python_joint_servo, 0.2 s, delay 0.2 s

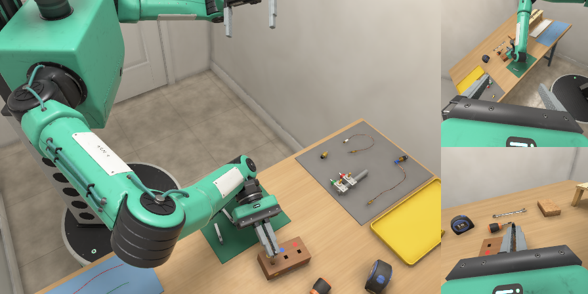R joints 96 47 -129 109 -150 110 136, 594 -451 87, 38 -88 -30, -91 -41 2, 7. L joints 76 23 -38 105 -83 89 -40, 536 2 400, 3 -76 -65, -88 29 -39, 110. Torso joints 580. Camera 483 -776 842, -2 65 -76, 100 2 -1
right.servo_j([1.681, 0.822, -2.251, 1.906, -2.614, 1.918, 2.374])
right.gripper.move(0.007)
left.servo_j([1.323, 0.399, -0.659, 1.826, -1.454, 1.557, -0.692])
left.gripper.move(0.110)
torso.move(0.580)

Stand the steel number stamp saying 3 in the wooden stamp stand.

right.servo_j([1.665, 0.816, -2.251, 1.895, -2.620, 1.914, 2.385])
right.gripper.move(0.000)
